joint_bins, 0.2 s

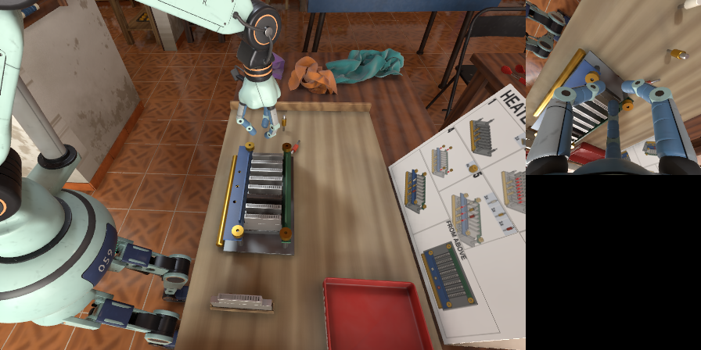R joints -31 24 89 -6 58 21, 442 268 123, 1 0 -100, 97 23 1, 29, tips 0 -22 147, 19 11 147, -20 11 147. Torso joints 217. Base. Camera 488 -250 566, -6 63 -77, 100 5 -3

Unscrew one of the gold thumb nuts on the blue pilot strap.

129 116 156 127 111 117 52 128 128 128 128 128 128 128 128 128 128 128 128 128
